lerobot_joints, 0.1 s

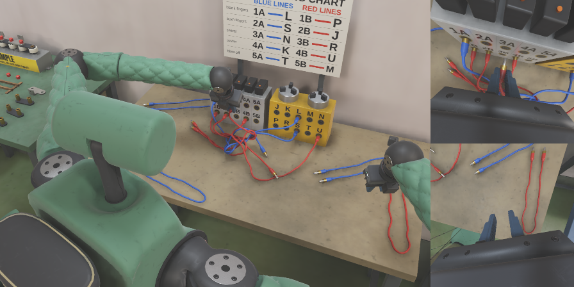R joints 77 73 -71 124 86 -73 11, 676 -333 177, 32 27 -91, 64 -76 0, 27. L joints 95 54 -99 114 63 -78 78, 799 273 127, 45 12 -89, 25 -97 -1, 12. Torso joints 634. Base. Camera -256 -527 1076, 58 49 -65, 62 -78 -3
{"right_j1.pos": 77.3, "right_j2.pos": 72.8, "right_j3.pos": -70.8, "right_j4.pos": 124.4, "right_j5.pos": 85.9, "right_j6.pos": -73.5, "right_j7.pos": 11.2, "right_grip.pos": 24, "left_j1.pos": 95.4, "left_j2.pos": 54.4, "left_j3.pos": -98.6, "left_j4.pos": 114.5, "left_j5.pos": 63.4, "left_j6.pos": -78.1, "left_j7.pos": 78.1, "left_grip.pos": 11, "t1.pos": 634.2, "forward.pos": 0.0, "left.pos": 0.0, "turn_left.pos": 0.0}

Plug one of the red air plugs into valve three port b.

{"right_j1.pos": 77.3, "right_j2.pos": 72.8, "right_j3.pos": -70.8, "right_j4.pos": 124.4, "right_j5.pos": 85.9, "right_j6.pos": -73.6, "right_j7.pos": 11.3, "right_grip.pos": 24, "left_j1.pos": 92.8, "left_j2.pos": 54.1, "left_j3.pos": -99.6, "left_j4.pos": 113.3, "left_j5.pos": 60.7, "left_j6.pos": -76.1, "left_j7.pos": 79.1, "left_grip.pos": 0, "t1.pos": 633.5, "forward.pos": 0.1, "left.pos": 0.0, "turn_left.pos": 0.0}
